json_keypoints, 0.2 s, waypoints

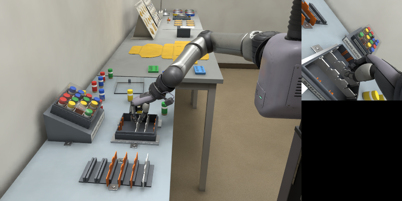R 493 -105 37, 12 1 -99, 99 3 12, 0, tips 13 34 105, 20 44 105, 5 44 106, -8 34 48. Base. Camera 367 752 533, 9 -90 -43, -100 -9 0
{"arm": {"points": [479.2, -106.1, 156.6, 483.2, -105.2, 36.2, 503.1, -104.7, 38.6], "thumb": [12.7, 34.1, 104.7], "index": [19.5, 44.4, 105.4], "middle": [4.9, 44.0, 105.8], "ring": [-8.5, 34.5, 47.8]}, "base": [0.0, 0.0, 0.000]}

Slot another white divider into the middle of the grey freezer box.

{"arm": {"points": [479.2, -106.1, 156.8, 483.3, -105.3, 36.5, 503.1, -104.8, 38.8], "thumb": [12.7, 35.0, 104.2], "index": [19.5, 44.5, 105.0], "middle": [4.9, 44.0, 105.3], "ring": [-8.5, 33.5, 47.8]}}
